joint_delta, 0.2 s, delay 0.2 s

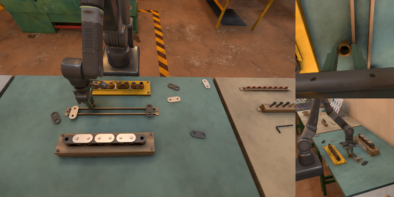R joints 5 32 109 0 39 -96, 425 -101 26, 0 0 -100, 100 1 0, 26. Torso joints 441. Base. Camera 837 140 626, -60 5 -80, 2 100 5

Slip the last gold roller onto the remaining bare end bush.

R501467492500541499474 B500500500
